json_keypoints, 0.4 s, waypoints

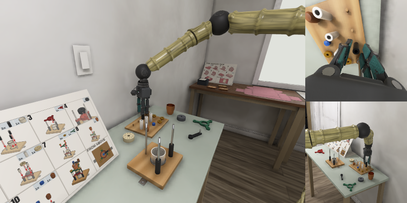R 827 -532 74, 0 1 -100, 52 -85 0, 32. Base. Camera 769 244 423, 0 -94 -35, -100 -1 3
{"arm": {"points": [826.9, -532.8, 193.8, 813.3, -509.8, 74.0, 840.6, -554.4, 73.7]}, "base": [0.0, 0.0, 0.000]}

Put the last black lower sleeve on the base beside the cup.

{"arm": {"points": [827.3, -532.7, 193.9, 820.5, -521.2, 74.0, 833.9, -542.7, 73.8]}}
